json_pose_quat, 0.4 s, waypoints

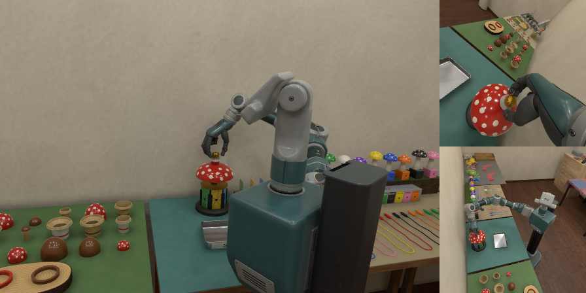R 589 -321 241, 0 -1 -100, 42 91 -1, 38, tips 15 20 124, 24 73 125, 6 74 125, -10 40 64, -22 40 58. Base. Camera -314 581 653, 67 -68 -29, -70 -71 5
{"arm": {"position": [0.589, -0.321, 0.241], "rotation": [0.000, -0.217, -0.976, 0.004], "gripper": 0.038, "thumb": [0.015, 0.020, 0.124], "index": [0.024, 0.073, 0.125], "middle": [0.006, 0.074, 0.125], "ring": [-0.010, 0.040, 0.064], "little": [-0.022, 0.040, 0.058]}, "base": [0.000, 0.000, 0.000]}

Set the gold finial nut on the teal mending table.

{"arm": {"position": [0.589, -0.320, 0.242], "rotation": [-0.002, -0.593, -0.805, 0.001], "index": [0.024, 0.074, 0.125], "middle": [0.006, 0.073, 0.125], "ring": [-0.010, 0.040, 0.066], "little": [-0.021, 0.039, 0.059]}}
